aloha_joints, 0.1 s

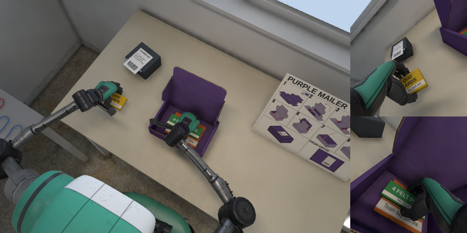R joints 62 23 -70 100 23 -86 69, 531 0 29, 2 0 -100, 100 -3 2, 45, tips 15 17 124, 21 77 125, 4 77 125, -12 78 122, -27 73 109. L joints 17 66 -13 121 47 -67 35, 492 312 74, 3 0 -100, -100 2 -3, 53, tips 15 -12 124, 21 -80 125, 4 -80 125, -12 -80 121, -27 -77 109. Torso joints 240. Base. Camera 161 -154 1197, 31 17 -93, 45 -89 -1
[0.293, 1.160, -0.225, 2.107, 0.823, -1.164, 0.608, 0.55, 0.015, -0.012, 0.124, 0.021, -0.080, 0.125, 0.004, -0.080, 0.125, -0.012, -0.080, 0.121, -0.027, -0.077, 0.109, 1.084, 0.394, -1.223, 1.744, 0.399, -1.494, 1.213, 0.47, 0.015, 0.017, 0.124, 0.021, 0.077, 0.125, 0.004, 0.077, 0.125, -0.012, 0.078, 0.122, -0.027, 0.073, 0.109, 0.240, 0.000, 0.000, 0.000]

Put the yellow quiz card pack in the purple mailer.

[0.293, 1.161, -0.225, 2.108, 0.823, -1.165, 0.608, 0.39, 0.015, -0.032, 0.121, 0.021, -0.069, 0.124, 0.004, -0.075, 0.124, -0.013, -0.077, 0.122, -0.027, -0.077, 0.109, 1.084, 0.393, -1.224, 1.743, 0.398, -1.493, 1.213, 0.48, 0.015, 0.016, 0.124, 0.021, 0.078, 0.125, 0.004, 0.079, 0.125, -0.012, 0.079, 0.122, -0.027, 0.075, 0.109, 0.240, 0.000, 0.000, 0.000]
